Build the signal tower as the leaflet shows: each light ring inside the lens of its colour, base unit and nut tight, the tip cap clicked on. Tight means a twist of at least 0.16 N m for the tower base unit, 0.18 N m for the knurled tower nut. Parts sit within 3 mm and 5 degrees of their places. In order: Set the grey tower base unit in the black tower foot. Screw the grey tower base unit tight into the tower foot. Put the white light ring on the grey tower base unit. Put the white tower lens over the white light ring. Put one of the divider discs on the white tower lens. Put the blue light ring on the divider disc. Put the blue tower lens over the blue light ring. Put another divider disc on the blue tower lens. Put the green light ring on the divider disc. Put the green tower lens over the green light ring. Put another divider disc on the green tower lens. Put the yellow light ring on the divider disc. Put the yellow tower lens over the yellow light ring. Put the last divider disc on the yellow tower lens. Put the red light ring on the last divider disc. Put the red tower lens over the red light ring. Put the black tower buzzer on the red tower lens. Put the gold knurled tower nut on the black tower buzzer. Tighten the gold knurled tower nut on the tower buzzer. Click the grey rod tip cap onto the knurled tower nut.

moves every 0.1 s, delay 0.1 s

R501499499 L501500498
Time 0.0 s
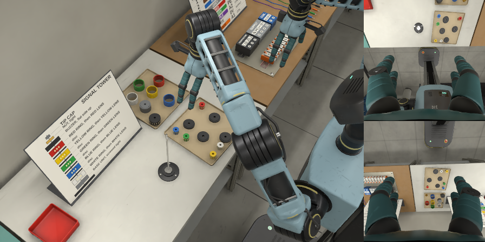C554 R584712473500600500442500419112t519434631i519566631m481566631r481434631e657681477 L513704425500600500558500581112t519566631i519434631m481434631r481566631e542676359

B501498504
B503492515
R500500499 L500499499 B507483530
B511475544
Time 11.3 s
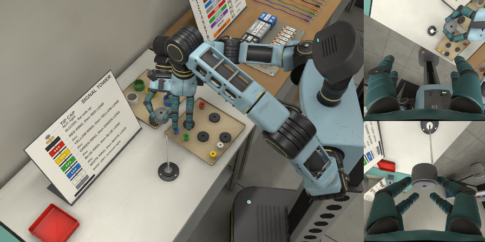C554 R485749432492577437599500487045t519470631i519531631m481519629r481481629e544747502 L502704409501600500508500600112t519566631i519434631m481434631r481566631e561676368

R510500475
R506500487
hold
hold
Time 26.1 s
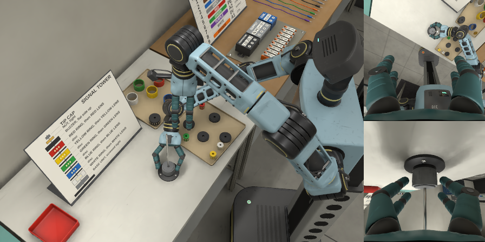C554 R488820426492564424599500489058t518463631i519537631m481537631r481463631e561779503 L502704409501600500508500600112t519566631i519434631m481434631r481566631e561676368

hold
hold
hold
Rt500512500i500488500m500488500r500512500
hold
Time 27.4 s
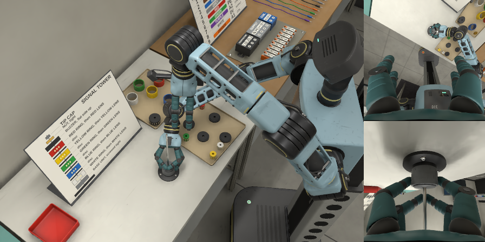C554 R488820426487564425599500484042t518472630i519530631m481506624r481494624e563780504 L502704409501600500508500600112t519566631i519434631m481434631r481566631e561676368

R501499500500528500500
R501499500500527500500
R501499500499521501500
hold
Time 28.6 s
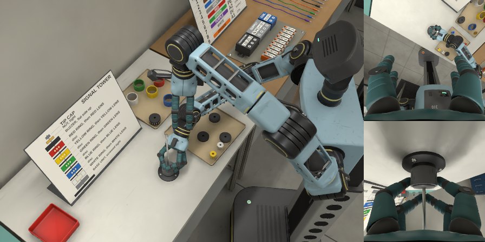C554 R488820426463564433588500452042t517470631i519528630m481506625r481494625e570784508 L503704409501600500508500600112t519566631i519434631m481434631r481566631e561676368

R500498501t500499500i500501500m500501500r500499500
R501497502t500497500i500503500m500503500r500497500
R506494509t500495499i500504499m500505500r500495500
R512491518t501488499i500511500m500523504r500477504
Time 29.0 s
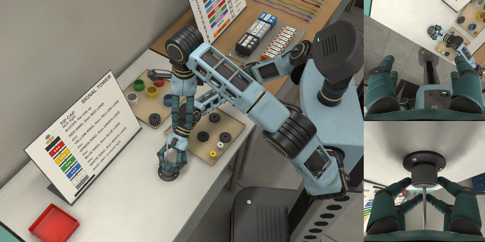C554 R488819426462564434587500450049t517467631i519532630m481509625r481491625e570784509 L502704409501600500508500600112t519566631i519434631m481434631r481566631e561676368

R519487528500500500500t501493500m500525506r500475506
R525485535501497500500t501499500i500505501m500522505r500478505
R535485537502489499500i500499501m500513502r500487502
R546488537503480498500m500507501r500493501
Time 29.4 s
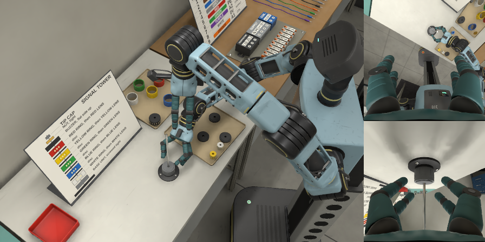C554 R495815436463565433588501452062t518462631i519540631m481533631r481467631e576782519 L503704409501600500508500600112t519566631i519434631m481434631r481566631e561676367

R555491534505470498500m500504500r500496500
R561493531506463498500
R564494528507459498500
R565495527507458498500m500501500r500499500
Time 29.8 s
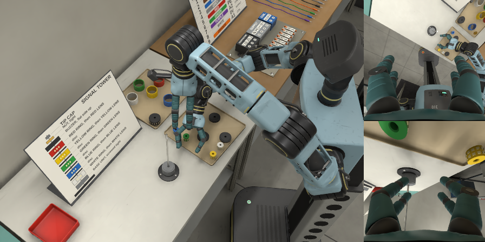C554 R513813447488570429599501484059t518463631i519538631m481537631r481463631e582776531 L503704409501600500508500600112t519566631i519434631m481434631r481566631e561676368

R564495526507458499500
R562496525507460499500
R552497521506466500500
R540497516504474500500
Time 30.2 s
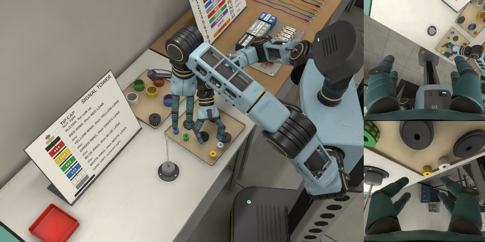C554 R533812455517575436596501526059t518463631i519538631m481537631r481463631e585771536 L503704409501600500508500600112t519566631i519434631m481434631r481566631e561676368

R525498510502483500500
hold
R505499501501496499500
hold
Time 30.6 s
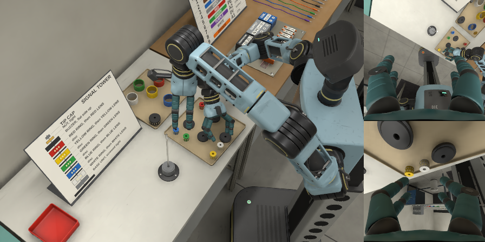C554 R539812458525576441592501540059t518463631i519538631m481537631r481463631e585769538 L503704409501600500508500600112t519566631i519434631m481434631r481566631e561676368

hold
hold
R504507492t501511500i500488500m500489500r500511500
R507514486t501503500i500495500m500495500r500505500
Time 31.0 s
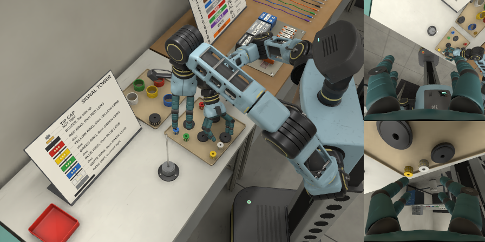C554 R539812458526577441592500540055t518465631i519536631m481536631r481464631e585770537 L503704409501600500508500600112t519566631i519434631m481434631r481566631e561676368

R508522483t500503500
R506524485t500505500i500495500m500495500r500505500
R504524490t500505500
R503521494t500505500i500495500m500495500r500505500
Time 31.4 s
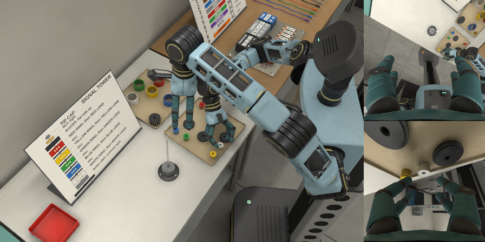C554 R541819453526576441592500540041t519472631i519529631m481529631r481471631e585773535 L503704409501600500508500600112t519566631i519434631m481434631r481566631e561676368

R502515497i500495499m500495499r500505499
Rt500505499i500492498m500493498r500507498
R501502499t500501500i500499500m500499500r500501500
hold
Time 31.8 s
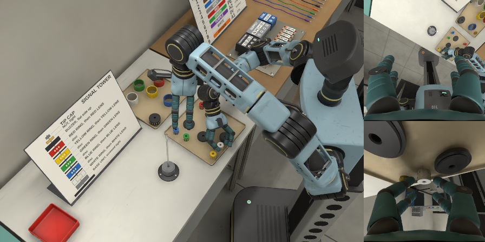C554 R541823452526577441592500540032t519475631i519523631m481524630r481476630e585774534 L503704409501600500508500600112t519566631i519434631m481434631r481566631e561676368

hold
Rt500511500i500489500m500489500r500511500
Rt500512500m500489500r500511500
Rt500506500i500495500m500494500r500505500
Rt500502499i500494498m500496499r500504499
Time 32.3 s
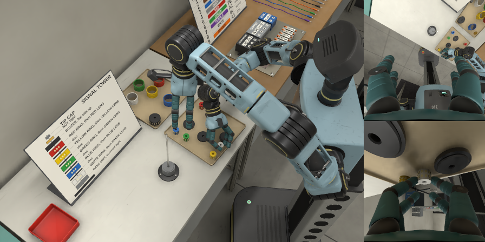C554 R541823452526577441592500540021t519482632i519519632m481516631r481483631e585774534 L503704409501600500508500600112t519566631i519434631m481434631r481566631e561676368

Rt500502498i500493497m500497498r500503498
Rt500506498i500490497m500494498r500506498
Ri500492498
R501497500
R501487500m500499500
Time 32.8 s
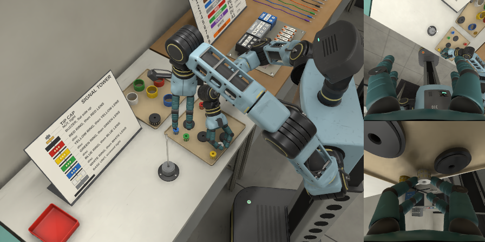C554 R541823452526577441592500540020t519482631i519518631m481511629r481489629e585774534 L503704409501600500508500600112t519566631i519434631m481434631r481566631e561676368

R500474499
R497458497500501500500
R492446495500503500500
R482439489500507500500
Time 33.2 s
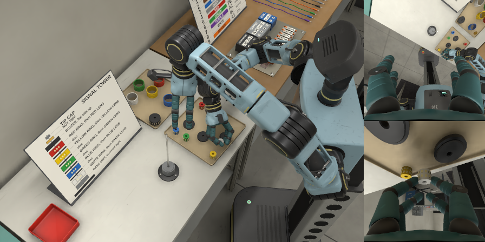C554 R540812452525577441592500539020t519482631i519518631m481511629r481489629e583771535 L503704409501600500508500600112t519566631i519434631m481434631r481566631e561676368

R470436483500511500500
R460435477500515500500
R455435474499517500500
R453435473499518500500
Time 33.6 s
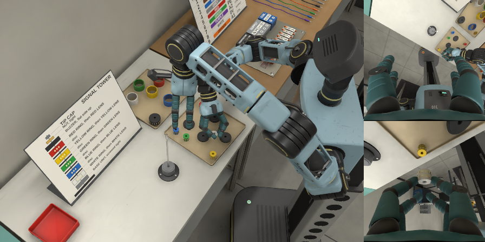C554 R529792446516577438597500526020t519482631i519518631m481511629r481489629e573768531 L502704409500600500508500600112t519566631i519434631m481434631r481566631e561676368

R452435473499518500500
R452435473500518500500
R452435473500518501500e458474467
R452438473500518501500e460471464
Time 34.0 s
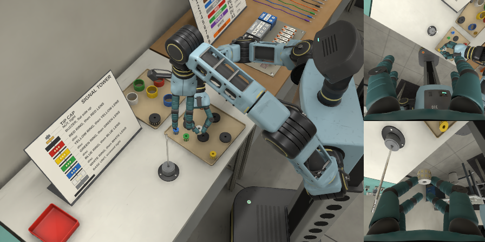C554 R513771438505577436600499506020t519482631i519518631m481511629r481489629e559761522 L502704409500600500508500600112t519566631i519434631m481434631r481566631e561676368

R452443473499517501500
R453458474499513501500
R456473475500509501500
R461489478500505501500
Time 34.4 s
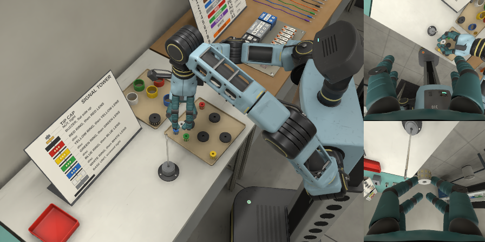C554 R497756429495577436600499491020t519482631i519519632m481511629r481489629e548752510 L502704409500600500508500600112t519566631i519434631m481434631r481566631e561676368

R468497482
R479501488
hold
hold
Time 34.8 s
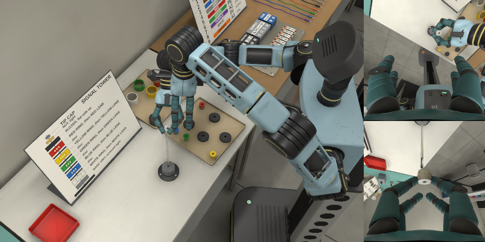C554 R488755424494577436599499489020t519482631i519519632m481511629r481489629e545748503 L502704409501600500508500600112t519566631i519434631m481434631r481566631e561676368

R500501500
Ri500490497
hold
hold
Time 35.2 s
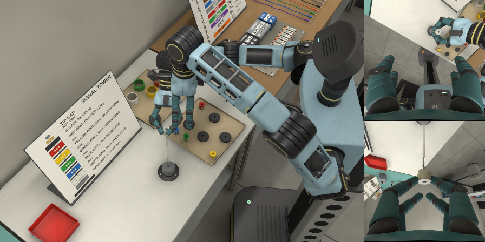C554 R488755424493577436599500489020t519482631i519518631m481511629r481489629e545748503 L502704409501600500508500600112t519566631i519434631m481434631r481566631e561676367

R500503500
R500508500
R500513500
R501519501
R501530500
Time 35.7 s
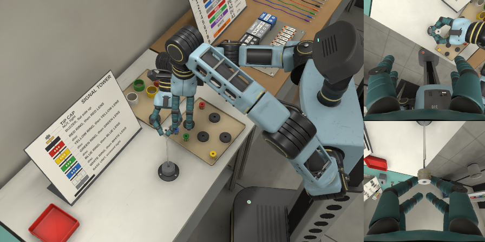C554 R488758424493577436599500489020t519482631i519518631m481511629r481489629e545750503 L502704409501600500508500600112t519566631i519434631m481434631r481566631e561676367

R501542500
R501553500
R501560500
R501564500
